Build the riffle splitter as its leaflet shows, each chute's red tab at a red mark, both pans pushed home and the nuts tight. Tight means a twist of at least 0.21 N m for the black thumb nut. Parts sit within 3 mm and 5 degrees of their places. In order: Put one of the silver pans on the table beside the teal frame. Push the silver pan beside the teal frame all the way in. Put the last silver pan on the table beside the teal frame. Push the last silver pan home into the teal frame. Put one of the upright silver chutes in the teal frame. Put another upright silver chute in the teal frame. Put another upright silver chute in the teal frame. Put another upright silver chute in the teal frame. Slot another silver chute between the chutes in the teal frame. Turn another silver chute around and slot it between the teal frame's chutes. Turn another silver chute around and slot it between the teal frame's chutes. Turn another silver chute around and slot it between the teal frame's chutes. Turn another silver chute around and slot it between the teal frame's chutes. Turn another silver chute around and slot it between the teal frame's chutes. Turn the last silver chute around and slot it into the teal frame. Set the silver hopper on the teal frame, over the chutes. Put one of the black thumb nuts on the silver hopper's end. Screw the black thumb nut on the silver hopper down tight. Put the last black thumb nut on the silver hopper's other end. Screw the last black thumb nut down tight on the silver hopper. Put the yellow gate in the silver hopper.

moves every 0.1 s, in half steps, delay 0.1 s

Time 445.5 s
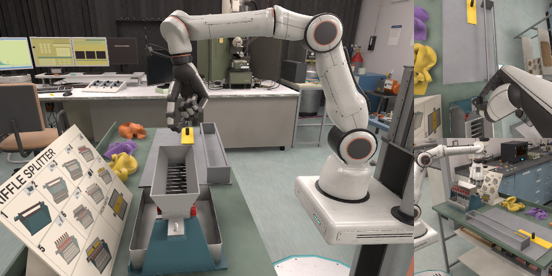C520 R480566457477583448550556567009t521545676i522587679m510564589r486561580l469559572e585497455

R493490457508466505500t500508498i501491498
R496492476505480504500t501510498i501490497
R500496493t501508498i501491497
Rt501510498i502490497
Rt500507498i501493498m499500501
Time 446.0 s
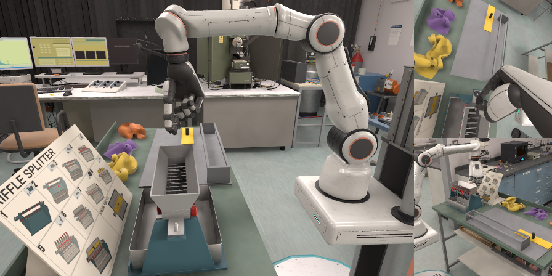C520 R478565448486585449532552579009t521545677i522587678m510564589r486561580l469559572e585497452

R503498501500500500500m499500502r500499501l501500501
Rm500499502r500499502l501499502
R501496490501490502500m500499502
R498492471506476501500
R495490456509468503500
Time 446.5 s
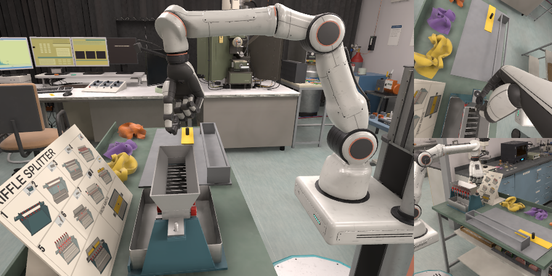C520 R478565448488585449529552580009t521545676i522587678m509563591r486560582l469558574e585497451

R495492451509464503500t501508498i501491498r500500499
R497492454509464503500t501507498i501492498
R498492453509464503500
R500490452509464503500t501506499r499500500
R500490452509466503500
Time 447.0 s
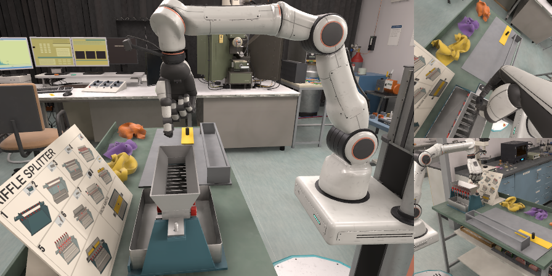C520 R477563435502589455499545589009t522545676i522588679m509563591r486560581l469558574e584497447

R500492452509466503500i501493498
R500492452509464503500t500508498i501492498
R500492452509464503500
R503492453509466503500t500509498i501491498m500501500r500501499l501501499
R503492450509464503500t500507498i501492498m500501499l500501499
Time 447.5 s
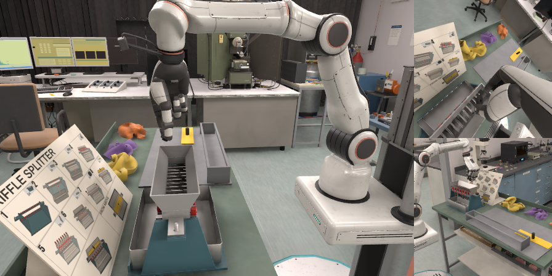C520 R477562422514593467468536588009t522545677i522587679m509563591r485560582l469558574e584498442

R505490452510464505500i501493498
R505490452510466505500t501507498i501491498
R506492451509466503500t501509498i501490497r500500499
R507494452511466502500t501508499i501491498m500500499l501500499
R509492451512466504500t500506499i501493498m500500501l501500500
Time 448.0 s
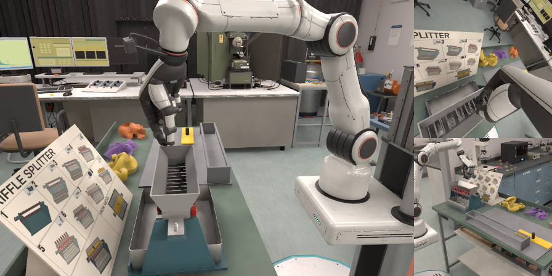C520 R478560409520597483439526575009t522545676i522587679m509564590r485561581l468559573e586498437

R509492451512464504500t500508498i501492498m500500501
R509492451511464502500t500507498i501493498
R510492453511466502500t500508498i501492498
R512492452512466504500t501509497i502490497m500500499
R512494449513466506500t501510497i502489497l501500500
